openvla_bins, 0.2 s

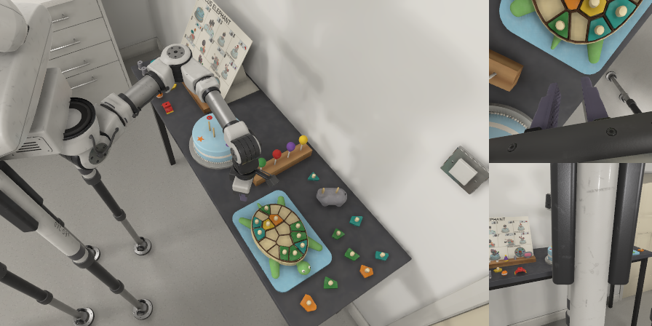R 2 92 1065, 0 57 82, -25 79 -55, 29. Base. Camera 1828, 0 -56 -83

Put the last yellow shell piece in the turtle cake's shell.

106 88 138 128 128 128 67 128 128 128
